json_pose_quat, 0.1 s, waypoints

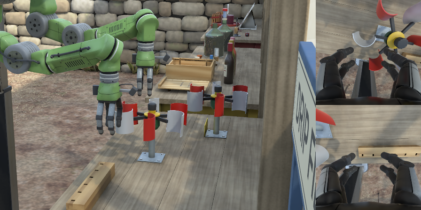R 463 -236 190, 0 0 -100, 2 -100 0, 60, tips 18 -38 147, 18 38 147, -18 38 147, -18 -38 147. L 506 82 238, 0 -1 -100, 17 -98 1, 69, tips 18 42 147, 18 -43 146, -18 -43 147, -18 43 146. Base. Camera 929 -1780 718, -19 94 -27, 98 20 1
{"right": {"position": [0.463, -0.236, 0.190], "rotation": [0.001, 1.000, 0.008, 0.001], "gripper": 0.060, "thumb": [0.018, -0.038, 0.147], "index": [0.018, 0.038, 0.147], "middle": [-0.018, 0.038, 0.147], "ring": [-0.018, -0.038, 0.147]}, "left": {"position": [0.506, 0.082, 0.238], "rotation": [0.005, 0.996, 0.088, -0.002], "gripper": 0.069, "thumb": [0.018, 0.042, 0.147], "index": [0.018, -0.043, 0.146], "middle": [-0.018, -0.043, 0.147], "ring": [-0.018, 0.043, 0.146]}, "base": [0.000, 0.000, 0.000]}

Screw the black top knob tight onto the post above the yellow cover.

{"right": {"rotation": [0.001, 1.000, 0.014, 0.001]}, "left": {"position": [0.490, 0.131, 0.228], "rotation": [-0.001, 0.984, 0.178, -0.003], "gripper": 0.070, "thumb": [0.018, 0.043, 0.147]}, "base": [0.000, 0.001, 0.000]}
